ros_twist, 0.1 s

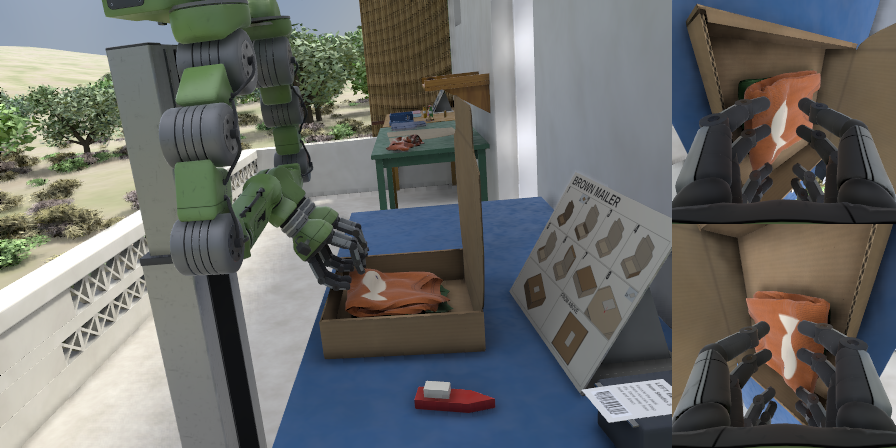R 256 -63 112, 67 0 -74, -74 0 -67, 30, tips 19 -23 146, 18 23 147, -18 23 147, -18 -23 146. L 256 48 111, 67 0 -74, 74 1 67, 30, tips 18 23 147, 18 -23 146, -18 -23 146, -18 23 146. Base. Camera 397 -1215 544, -14 95 -26, 99 11 -12

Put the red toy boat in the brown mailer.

right_twist: {linear: {x: -0.037, y: -0.005, z: 0.049}, angular: {x: 0.00, y: 0.00, z: 0.00}}
right_gripper: {position: 0.030}
right_thumb: {thumb_x: 0.000, thumb_y: 0.000, thumb_z: 0.000}
right_index: {index_x: 0.000, index_y: 0.000, index_z: 0.000}
right_middle: {middle_x: 0.000, middle_y: 0.000, middle_z: 0.000}
right_ring: {ring_x: 0.000, ring_y: 0.000, ring_z: 0.000}
left_twist: {linear: {x: -0.036, y: -0.004, z: 0.036}, angular: {x: 0.02, y: 0.07, z: -0.01}}
left_gripper: {position: 0.030}
left_thumb: {thumb_x: 0.000, thumb_y: 0.000, thumb_z: 0.000}
left_index: {index_x: 0.000, index_y: 0.000, index_z: 0.000}
left_middle: {middle_x: 0.000, middle_y: 0.000, middle_z: 0.000}
left_ring: {ring_x: 0.000, ring_y: 0.000, ring_z: 0.000}
cmd_vel: {linear: {x: 0.000, y: 0.000}, angular: {z: 0.00}}
